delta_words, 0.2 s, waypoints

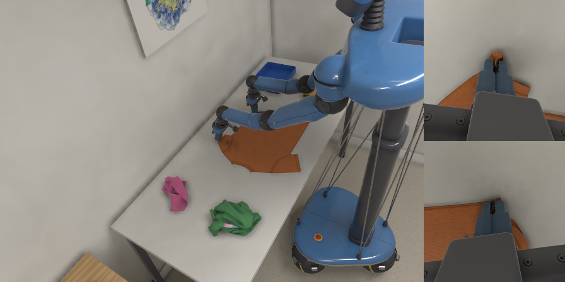R 64 1271 1588, 0 100 0, 55 0 83, 5. L -169 1269 1383, -26 95 17, 55 0 83, 5. Base. Camera 2086, -11 68 73, 99 16 0

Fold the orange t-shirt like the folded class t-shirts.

R down 2 tipaway 0 close 1 L down 3 near 1 tipaway 0 close 5 B500500500
